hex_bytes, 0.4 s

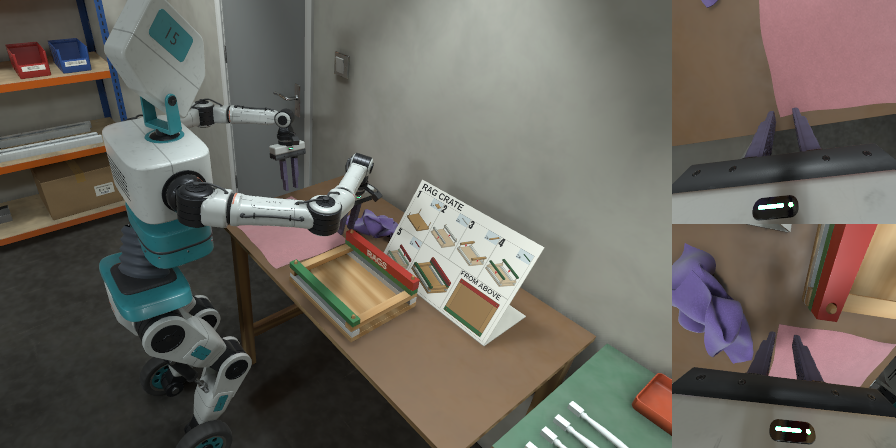R 69 884 1296, -13 98 12, -79 -3 -61, 32. L -137 883 1571, 8 98 -15, -80 -2 -60, 32. Base. Camera 941, 2 56 83, 100 -4 0

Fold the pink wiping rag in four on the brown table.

7FF802946800800800BF47FE7EA946800800800BFC800800800
